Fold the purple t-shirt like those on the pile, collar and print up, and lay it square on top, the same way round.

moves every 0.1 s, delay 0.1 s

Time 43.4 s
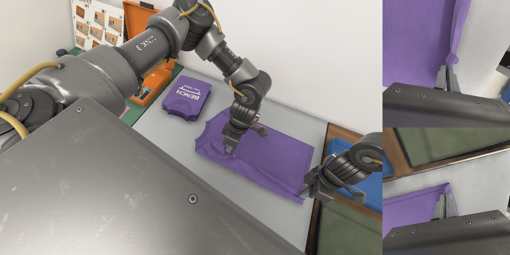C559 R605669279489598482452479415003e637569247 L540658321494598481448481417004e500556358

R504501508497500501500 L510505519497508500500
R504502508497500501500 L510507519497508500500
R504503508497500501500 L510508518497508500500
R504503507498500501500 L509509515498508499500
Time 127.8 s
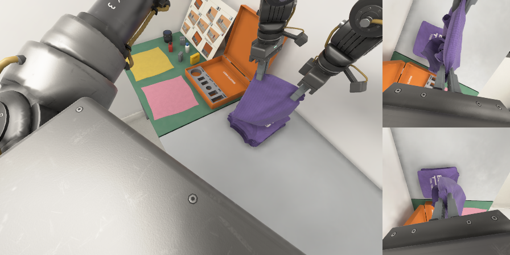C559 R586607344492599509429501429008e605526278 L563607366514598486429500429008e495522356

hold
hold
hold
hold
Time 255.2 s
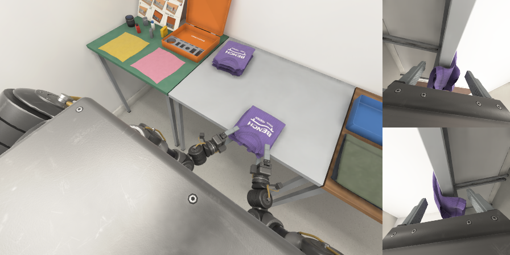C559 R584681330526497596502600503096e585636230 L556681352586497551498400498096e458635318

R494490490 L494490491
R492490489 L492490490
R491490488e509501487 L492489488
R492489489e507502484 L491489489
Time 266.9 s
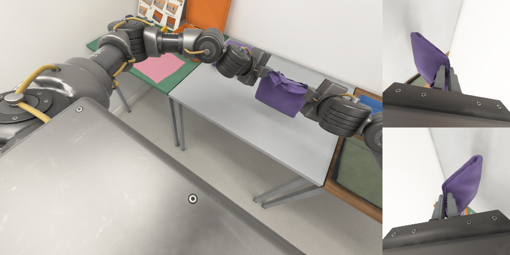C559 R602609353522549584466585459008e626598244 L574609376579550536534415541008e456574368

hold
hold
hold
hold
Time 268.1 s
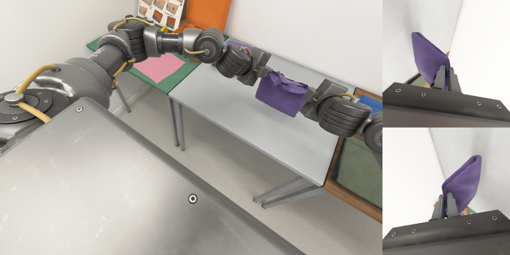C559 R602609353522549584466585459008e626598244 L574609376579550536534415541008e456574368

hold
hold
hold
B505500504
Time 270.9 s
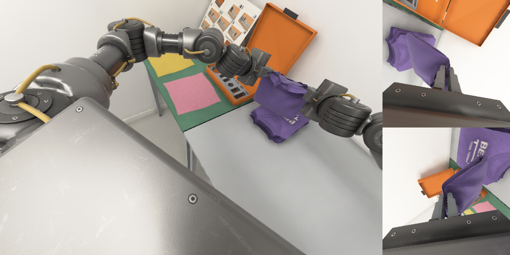C559 R602609353522549584466585459008e626598243 L574609376579550536534416541008e456574367

hold
hold
hold
B500500500
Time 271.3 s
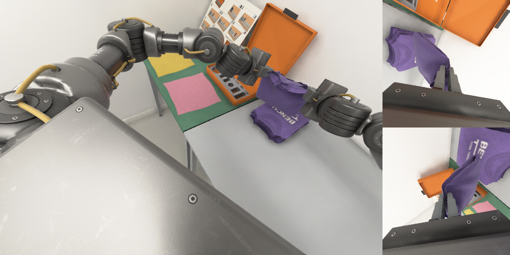C559 R602609353522549584466585459008e626598244 L574609376579550536534415541008e456574368

hold
hold
hold
hold
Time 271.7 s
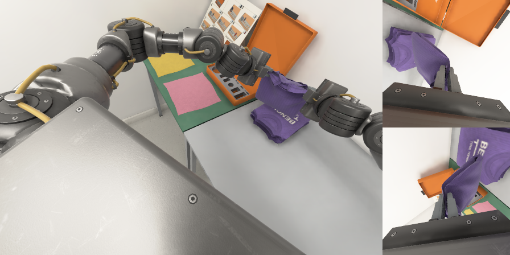C559 R602609353522549584466585459008e626598244 L574609376579550536534415541008e456574368

hold
hold
hold
hold
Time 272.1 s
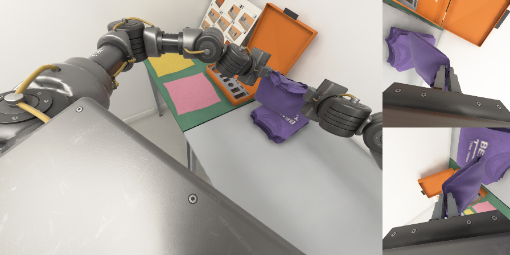C559 R602609353522549584466585459008e626598244 L574609376579550536534415541008e456574368

hold
hold
hold
hold
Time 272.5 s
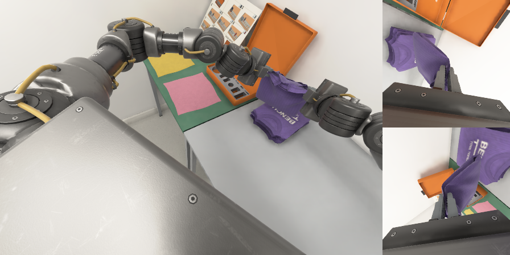C559 R602609353522549584466585459008e626598244 L574609376579550536534415541008e456574368

hold
hold
hold
hold
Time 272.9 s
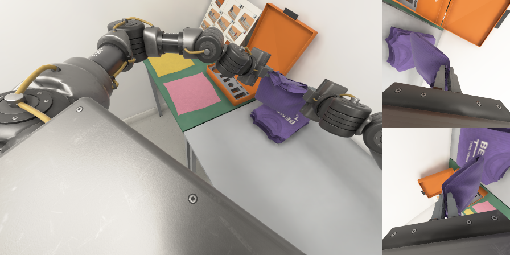C559 R602609353522549584466585459008e626598244 L574609376579550536534415541008e456574368

hold
hold
hold
hold
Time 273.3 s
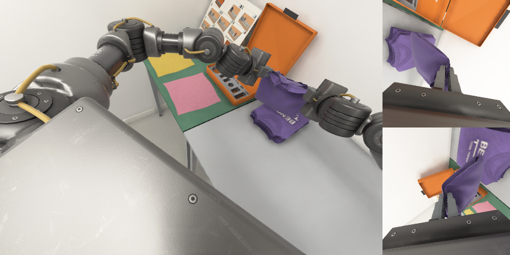C559 R602609353522549584466585459008e626598244 L574609376579550536534415541008e456574368

hold
R504500500500501500500 L505500502500501500500
R509500501500502500500 L511500504500502500500
R514500502500504500500 L517500506500504500500
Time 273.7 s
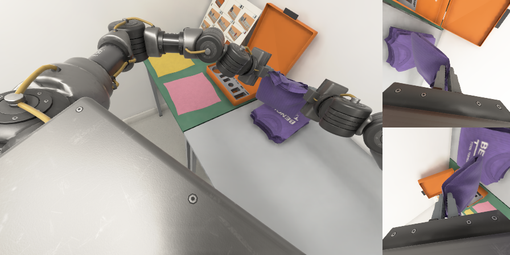C559 R603609353523549584466585460008e626598244 L576609377579550535535415540008e458574368

R517500503500505500500 L521500507500505500500
R519500503500505500500 L522500508500505500500
R518500504500505500500 L522500507499504500500
R518500504500505500500 L521500508499504500500
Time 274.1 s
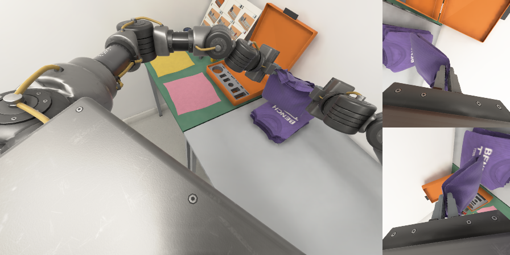C559 R610609355529549582463585463008e627597244 L585609380581550530538416538008e464574367

R517501504500505499500 L522500508500505499500
R518501504499505499500 L521500509500505499500
R517501505500504500500 L521500509500504500500
R517500506500504500500 L521500509500504500500
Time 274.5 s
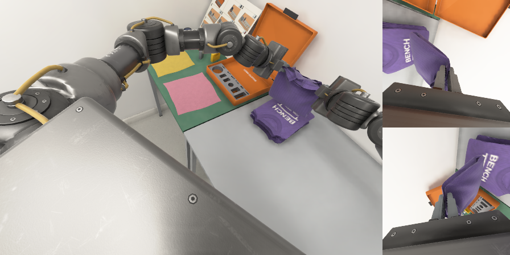C559 R617610357534549580461585465008e627596244 L593610384584549524540415536008e472573366

R517501506500504500500 L521501509500504500500
R517501506500504500500 L521502509500504500500
R517503506500504500500 L521503510500504500500
R517504507500504500500 L520504510500503500500
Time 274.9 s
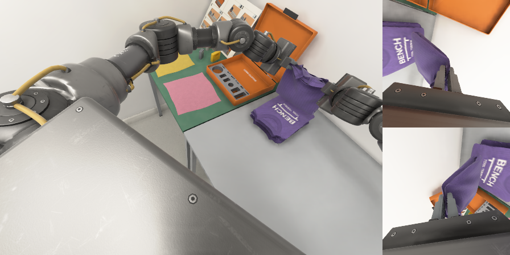C559 R624610359539549578459585467008e628594245 L602611388585550519542415533008e481572364

R516506507500504500500 L520505510500503500500
R516507507500504500500 L520506510500503500500
R516507507500503500500 L519508510500503500500
R515507506500503500500 L517508509500503500500
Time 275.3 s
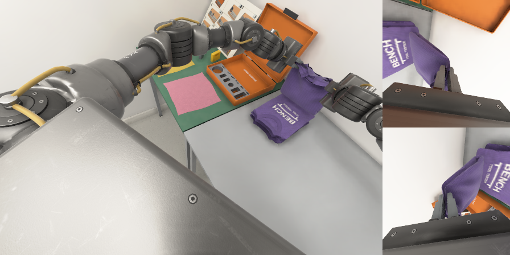C559 R631613363543549576457585469008e627592247 L610613392586549515543415531008e492571359

R513507505500503500500 L516508508500503500500
R509506505 L512506506
R506504504500501500500 L509504504
R504502501500501500500 L504501503
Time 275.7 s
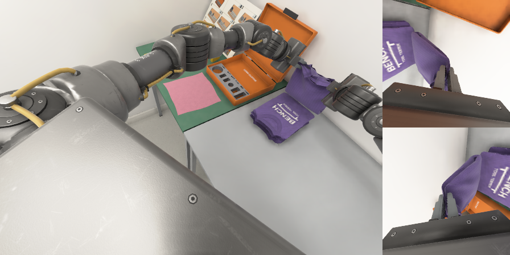C559 R635616365545549575456585471008e627592248 L615616395586549512544415530008e502570354

R501500500
hold
L499500499500501500500
hold
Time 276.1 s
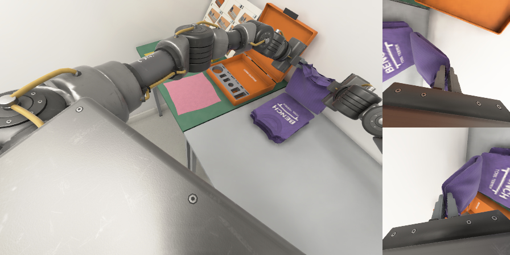C559 R636616365545549575456585471008e627592249 L616616395586549512544415530008e503570354

hold
hold
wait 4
R499504500 L500504500
R498508501 L499508501
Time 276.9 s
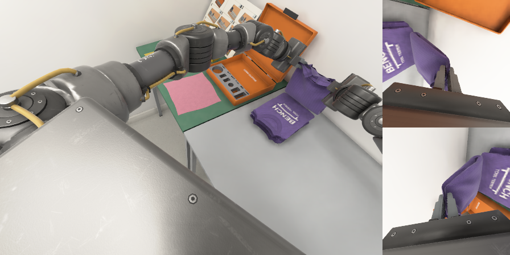C559 R636616365545549575456585471008e627592249 L616616395586549512544415530008e503570354

R497513501 L497513500
R495515499 L495514500
R491512495 L491512496
R487508492 L488508492
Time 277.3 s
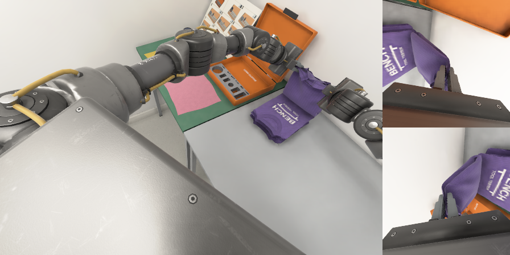C559 R634622364545549575456585471008e626594248 L614622395586549512544415530008e501574354

R486505490 L485505490
R485505490 L484505490
R486506490 L485506491
R486508491 L487507491e479505507
